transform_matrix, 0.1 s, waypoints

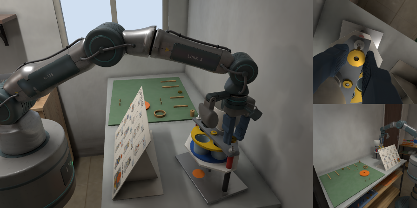R 743 -174 253, 0 0 -100, -97 -23 0, 29. Base. Camera 424 -747 733, 12 86 -49, 99 -15 -1
matrix: 0.230 -0.973 -0.002 0.743 -0.973 -0.230 0.002 -0.174 -0.002 0.002 -1.000 0.253; gripper: 0.029
base: 0.000 0.000 0.000

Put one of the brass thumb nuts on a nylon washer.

matrix: 0.230 -0.973 -0.003 0.743 -0.973 -0.230 0.002 -0.176 -0.003 0.002 -1.000 0.251; gripper: 0.000
base: 0.001 -0.001 0.000
